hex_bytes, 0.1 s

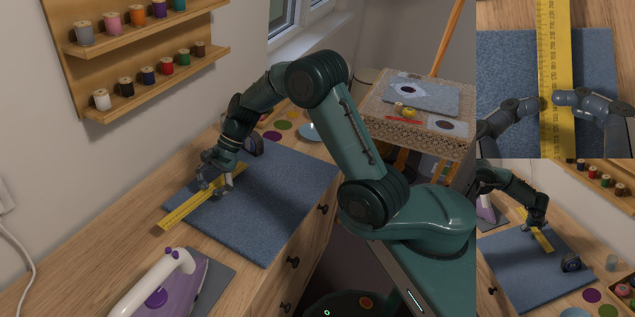R -74 598 642, -40 86 -31, -78 -14 61, 18, tips 0 -20 109, 10 4 105, -10 21 112. Camera 649, 0 61 79, 100 0 0

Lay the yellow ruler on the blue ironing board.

73176A77F8118017E1F9C800800800800800800800800800
